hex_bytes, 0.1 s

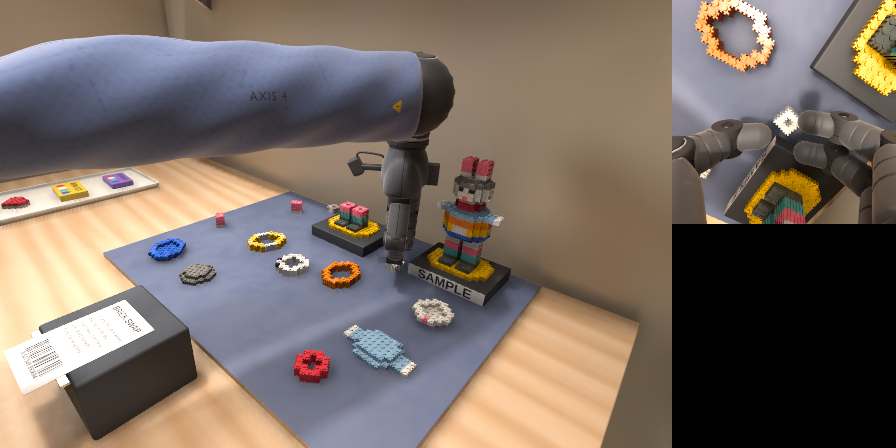R 106 313 555, 0 100 -1, 23 1 97, 21, tips 0 -23 159, 15 21 160, -15 20 160. Base. Camera 356, 1 43 90, 100 -2 0

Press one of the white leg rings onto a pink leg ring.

7F67FD858800800800DD8800800800800800800800800800800800800
